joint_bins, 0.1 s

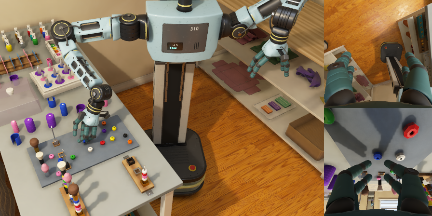R joints 85 89 -113 124 42 -75 19, 387 -455 51, 24 -44 -87, 87 49 -1, 26, tips 18 -21 131, 19 21 131, -19 21 131, -19 -22 131. L joints -10 130 31 111 -47 90 -54, 385 276 361, 0 0 -100, 0 -100 0, 112, tips 19 66 131, 19 -66 131, -19 -66 131, -19 66 131. Torso joints 694. Base. Camera 1333 -246 1076, -73 10 -68, 10 99 4

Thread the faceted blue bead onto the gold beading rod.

126 126 127 126 126 130 131 60 128 128 128 128 128 128 128 128 128 128 128 128 128 128 128 128 128 128 128 255 128 128 128 128 128 128 128 128 128 128 128 128 128 128 128 128
